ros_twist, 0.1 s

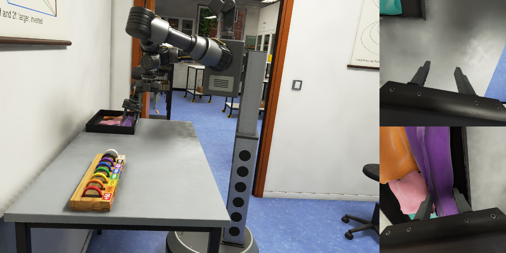R 570 -2 26, 25 7 -97, -94 -23 -26, 46. L 381 258 182, 0 0 -100, -100 -5 0, 56. Base. Camera -24 1655 464, 13 -96 -25, -98 -16 9

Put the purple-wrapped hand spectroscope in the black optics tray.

right_twist: {linear: {x: -0.005, y: -0.003, z: 0.018}, angular: {x: -0.02, y: 0.04, z: 0.00}}
right_gripper: {position: 0.046}
left_twist: {linear: {x: 0.000, y: 0.000, z: 0.000}, angular: {x: 0.00, y: 0.00, z: 0.00}}
left_gripper: {position: 0.056}
cmd_vel: {linear: {x: 0.000, y: 0.000}, angular: {z: 0.00}}
